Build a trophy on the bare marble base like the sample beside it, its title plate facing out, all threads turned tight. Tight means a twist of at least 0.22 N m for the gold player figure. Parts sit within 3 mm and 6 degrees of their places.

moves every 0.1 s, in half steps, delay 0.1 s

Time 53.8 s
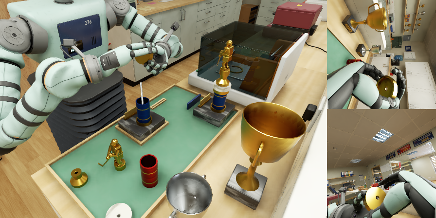C537 R488549375554526580579452462067t513499605i518578606m503579605e390597348 L490551378442450436464445575048t513491604i518431605m503430605e512587492

Rt500505500i500495500m500495500
Rt500505500i500496500m500496500
Rt500507500i500496500
Rt501523497i500485499m501492499
Rt503537490i499476495m501487497
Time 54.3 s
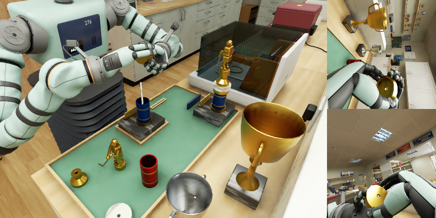C537 R488550376554526580579452462048t512509605i518570605m503570605e390598348 L490551378442450436464445575048t513491604i518431605m503430605e512587492

hold
Rt503532492i499478495m500486497
Rt502525495i499483497m500489498
Rt501516498i499488499m500492499 Lt501493500i499505500m500502500
Rt500511498i499492499m501495499 Lt499500500i500500501m500501500
Rt500509499i499494499m501496499 Lt500501500i500499500m500499500
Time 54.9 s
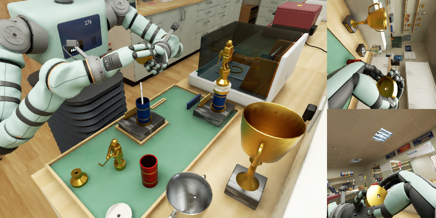C537 R488550376554526580579452462047t513509605i518568605m503569605e390598348 L490551378442450436464445575048t513491605i518431605m503430606e512587492

Rt500507500i499495500 Lt500501500i500499500m500498500
Rt500505500i500497500m500497500 Lt500502500i500498500m500497500
Rt500508500i500496500 Lt500503500i500497500m500497500
Rt501513499i500493500m500495500 Lt500508500i500492500m500492500
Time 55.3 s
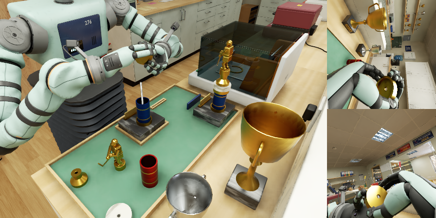C537 R488550376554526580579452462049t513508605i518569605m503569605e390598348 L490551378442450436464445575052t512493605i518429606m503428606e512587492

Rt501520498i499488499m500493499
Rt501522496i499486498m500492498
Rt501521497i499487498
Rt501519497i499489498
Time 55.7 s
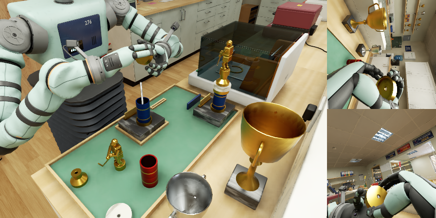C537 R488550376554526580579452462047t513509605i518568606m503569606e390598348 L490551378442450436464445575067t512500605i518421606m503421606e512587492

Rt501515498i500491499m501494499
Rt501513498i500493499m501495499 L504502510
Rt500511499i500494499m501496499 L514512522
R494492500t500510500i499495500m500496500 L524518532500500497500
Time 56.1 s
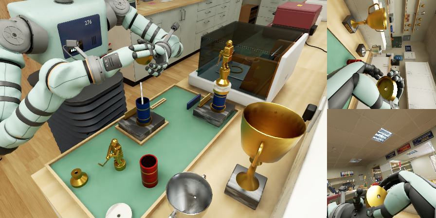C537 R488550376554526580579452462047t513508604i518568605m503569605e390598348 L491551378442450436464445575068t512501605i518421606m503420606e513587493

R488486492496498501500 L529522536500502494500
R485488489488498508500 L528516531505504488500
R486498494481498515500t501514498i500492499m501495499 L523504523510506475500
R490508501475496520500t501520497i500488498m501493498 L518496514512508468500
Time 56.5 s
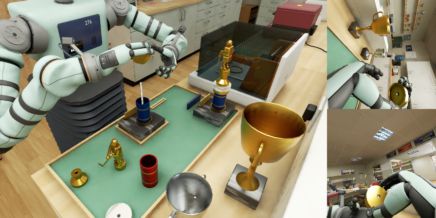C537 R486548374552530580581453465048t513508605i518569606m503569606e388594345 L497556385439454436462446575068t512501605i518421606m503420606e517581502

R495514507473496521500t501522496i500487498m501492498e502454472 L518490511513510467500
R500518508473496521500t501519497i499489498e508456476 L521486511515510468500
R501516513472496523500t501516498i499491499m500494499e511452477 L522484510513508467500
R501516513472496523500t500513499i499493500m500495500 L521482508513508467500
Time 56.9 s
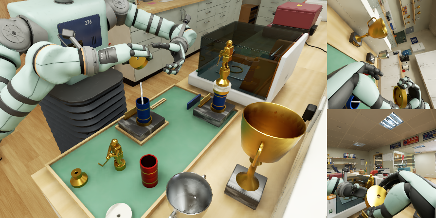C537 R485553375544553573588460476047t513509604i518568605m503569605e387584339 L501556387426477437454448572068t512501605i518421606m503420606e520574504

R501516513473496521500t500511499i499494499m500496499 L519482507513508467500
R501516513473496521500t500509500i499495500 L519484507512508468500
R501518513471496521500 L519484507513508470500
R501518513472496520500 L519484510515508468500
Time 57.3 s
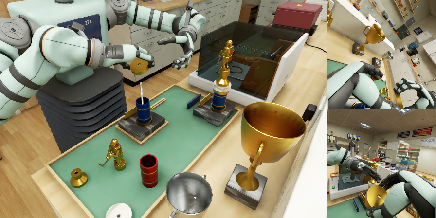C537 R485558377531573561595472486048t513508604i518569605m503569605e391573334 L506554389419502441446454571068t512501605i518421606m503420606e522565502

R501518513473496521500t501514498i500492499m501495499 L519484510513508467500
R501518513472496523500t501521497i500488498m501493499 L518484508513508467500
R499518514473496521500t501524496i500486498m501492499 L518486508513508467500
R499516511475498520500t501521497i499487499m500492499 L517488507513508470500
